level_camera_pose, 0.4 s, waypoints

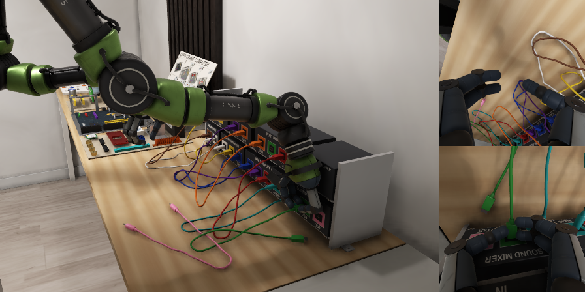R 183 471 815, 2 98 18, -48 -15 86, 9, tips 0 -13 127, 12 13 130, -12 12 130. L -214 409 1100, 3 100 -1, 58 0 81, 32, tips 0 25 130, 12 -24 131, -12 -24 131. Base. Camera 1305, 0 36 93, 100 0 0
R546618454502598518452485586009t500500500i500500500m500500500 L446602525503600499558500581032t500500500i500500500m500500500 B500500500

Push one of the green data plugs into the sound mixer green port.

R548617455503598518453485587000t500515490i500486492m500487493 L447602525503600498558500581031
